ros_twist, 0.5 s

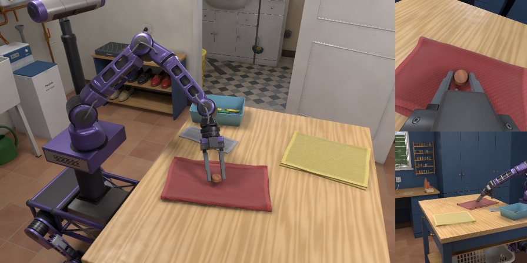R 612 -71 897, 35 -60 -72, -88 -48 -3, 39. Camera 837 -842 1626, -29 78 -56, 94 35 0

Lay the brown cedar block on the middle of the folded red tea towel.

twist: {linear: {x: -0.003, y: 0.002, z: -0.023}, angular: {x: 0.00, y: 0.00, z: 0.00}}
gripper: {position: 0.036}
